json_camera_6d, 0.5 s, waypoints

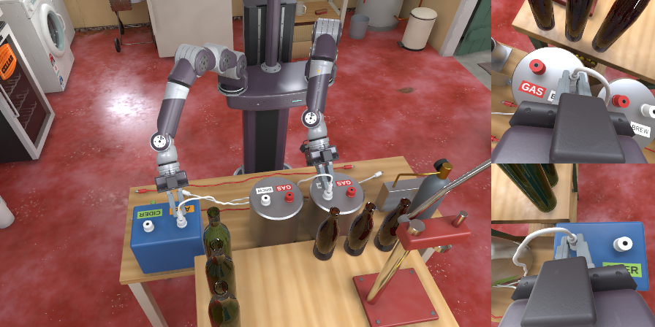R -206 150 1071, 23 97 5, -95 23 -21, 17. L 271 69 1130, 24 97 4, -95 24 -22, 17. Base. Camera 1860, -1 -69 -72
{"right": {"position": [-0.206, 0.150, 1.071], "rotation": [0.215, -0.004, -0.977, -0.950, 0.230, -0.210], "gripper": 0.017}, "left": {"position": [0.271, 0.069, 1.130], "rotation": [0.224, -0.018, -0.974, -0.945, 0.238, -0.222], "gripper": 0.017}, "base": [0.000, 0.000, 0.000]}

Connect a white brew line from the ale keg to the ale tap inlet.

{"right": {"position": [-0.206, 0.162, 1.086], "rotation": [0.214, 0.003, -0.977, -0.950, 0.233, -0.208], "gripper": 0.000}, "left": {"position": [0.271, 0.081, 1.143], "rotation": [0.225, -0.012, -0.974, -0.946, 0.238, -0.221], "gripper": 0.000}, "base": [0.000, 0.000, 0.000]}
